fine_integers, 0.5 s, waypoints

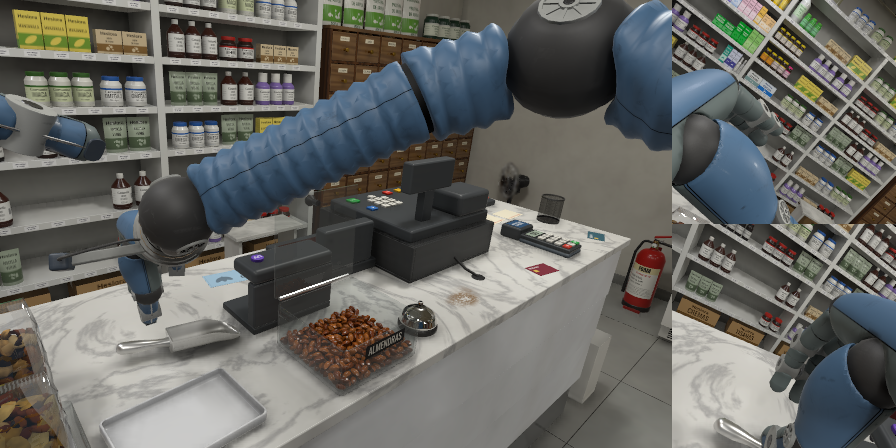R 964 -82 140, 32 -7 -94, 91 -24 33, 42, tips 27 39 197, 42 106 199, 11 107 198, -18 65 105. L 714 103 480, 45 -86 -25, -89 -41 -20, 154, tips 26 17 196, 37 -167 199, 7 -168 200, -22 -169 194. Camera 282 133 523, 69 -63 -34, -66 -75 7
96442,-8151,13998,22729,17473,3077,4155,2702,3899,19696,4153,10627,19858,1098,10660,19837,-1825,6494,10489,71438,10305,47966,17052,-12935,15040,15360,2643,1729,19638,3709,-16703,19850,700,-16765,19956,-2208,-16861,19364

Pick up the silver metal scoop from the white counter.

96721,-6230,10357,22076,18122,3248,4395,2680,4005,19755,4157,10967,19986,1100,11021,19959,-1821,6456,10681,71417,10288,47985,17032,-12946,15052,15360,2643,1729,19639,3709,-16704,19850,700,-16765,19956,-2208,-16861,19364
